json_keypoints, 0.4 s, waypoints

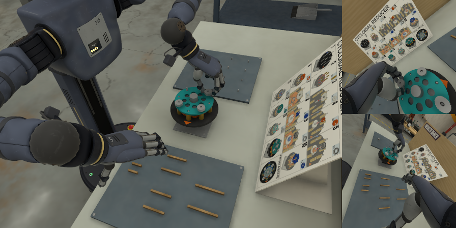R 539 -360 192, 0 0 -100, 34 94 0, 96, tips 15 -26 115, 21 119 115, 4 121 117, -12 121 113, -28 117 92. L 553 14 115, 0 1 -100, -98 -22 0, 17, tips 15 -31 124, 24 -63 126, 6 -62 125, -9 -40 58, -21 -40 53. Base. Camera 830 -571 707, -41 55 -73, 85 51 -9
{"right": {"points": [539.0, -359.7, 311.9, 519.4, -414.0, 191.8, 559.1, -305.0, 192.0], "thumb": [15.1, -26.3, 114.8], "index": [21.4, 119.4, 115.2], "middle": [4.0, 120.5, 116.6], "ring": [-12.0, 120.6, 112.8], "little": [-28.2, 117.2, 92.0]}, "left": {"points": [553.1, 13.6, 234.7, 534.8, 10.3, 114.7, 570.8, 18.4, 114.7], "thumb": [14.5, -30.9, 124.1], "index": [24.1, -63.2, 125.8], "middle": [6.1, -62.4, 124.8], "ring": [-9.4, -40.1, 58.1], "little": [-21.1, -39.7, 52.7]}, "base": [0.0, 0.0, 0.000]}

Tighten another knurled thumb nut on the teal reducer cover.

{"right": {"points": [539.2, -359.9, 311.6, 519.5, -414.3, 191.6, 559.2, -305.3, 191.7], "thumb": [14.9, -25.9, 114.6], "middle": [4.0, 120.2, 116.5], "little": [-28.0, 117.2, 91.9]}, "left": {"points": [552.7, 14.5, 234.4, 542.8, 20.1, 114.5, 561.7, 8.4, 114.4], "thumb": [15.2, -41.9, 121.2], "index": [22.3, -55.1, 122.8], "middle": [6.1, -57.6, 123.0], "ring": [-10.4, -41.6, 56.3], "little": [-21.3, -41.2, 51.1]}}
